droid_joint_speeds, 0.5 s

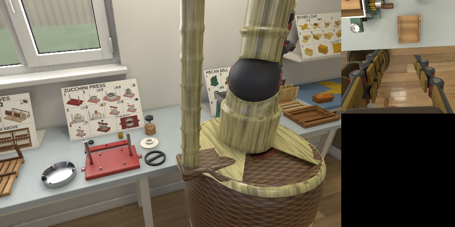R joints 43 10 24 102 0 43 -47, 414 -351 328, 0 0 -100, 7 -100 0, 52. Torso joints 418. Base. Camera -429 319 690, 86 -18 -48, -22 -97 -4

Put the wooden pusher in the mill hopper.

done
